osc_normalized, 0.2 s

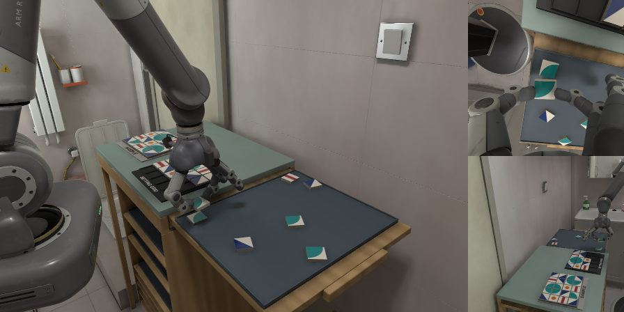R 379 168 900, 3 2 -100, 87 50 3, 32, tips 0 -30 158, 30 113 166, 0 25 160, -30 113 166. Base. Camera 285 -550 1341, 23 88 -41, 96 -27 -3

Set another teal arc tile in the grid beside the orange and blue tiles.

[-0.016, 0.113, 0.025, -0.001, -0.004, 0.221, 0.78, 0.000, 0.000, 0.000, 0.000, 0.000, 0.000, 0.000, 0.000, 0.000, 0.000, 0.000, 0.000, 0.000, 0.000, 0.000]
